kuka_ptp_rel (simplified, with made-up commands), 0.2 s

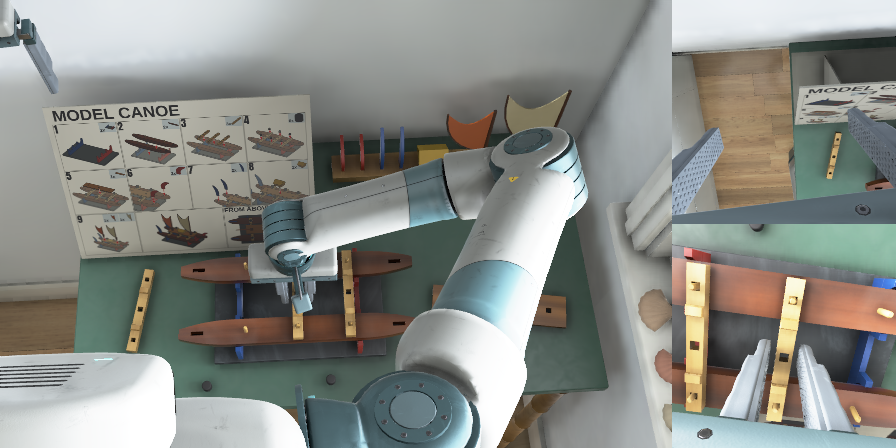R joints 64 36 -110 113 54 -68 -86, 435 -164 84, 0 0 -100, 10 99 0, 30. L joints 74 30 -67 78 73 -101 44, 711 218 359, 0 0 -100, 0 -100 0, 128. Torso joints 900. Base. Camera -23 -158 1362, 41 -6 -91, -15 -99 0

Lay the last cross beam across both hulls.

R: PTP_REL {A1 0.98, A2 0.28, A3 0.38, A4 1.46, A5 0.82, A6 -1.04, A7 0.42}
